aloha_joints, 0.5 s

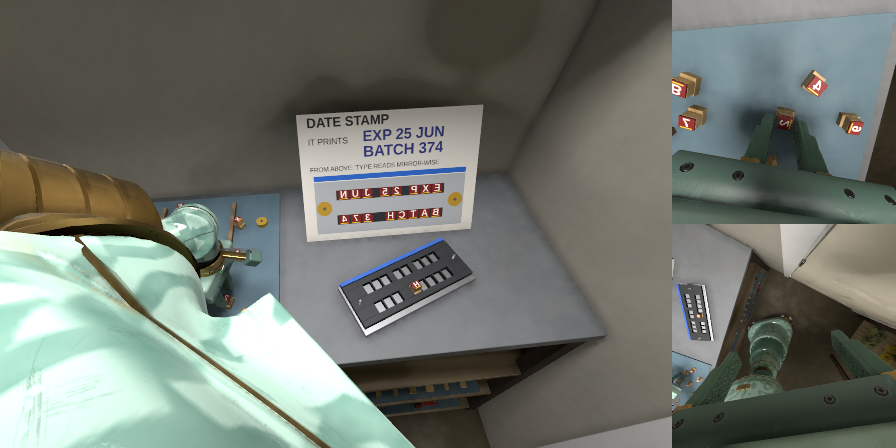R joints 145 40 -123 95 -90 112 -172, 428 -242 533, 2 0 -100, 0 -100 0, 110. L joints -47 36 23 121 70 -95 -25, 141 444 51, -1 0 -100, -82 -57 1, 27. Torso joints 457. Base. Head 46 51. Camera 85 55 669, 44 45 -77, 72 -70 0
[-0.825, 0.621, 0.406, 2.118, 1.218, -1.654, -0.443, 0.25, 2.537, 0.707, -2.145, 1.666, -1.563, 1.959, -3.009, 1.00, 0.457, 0.000, 0.000, 0.000, 0.802, 0.885]

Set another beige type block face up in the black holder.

[-0.799, 0.599, 0.369, 2.071, 1.160, -1.606, -0.480, 0.00, 2.537, 0.706, -2.145, 1.666, -1.563, 1.959, -3.009, 1.00, 0.457, 0.000, 0.000, 0.000, 0.802, 0.885]
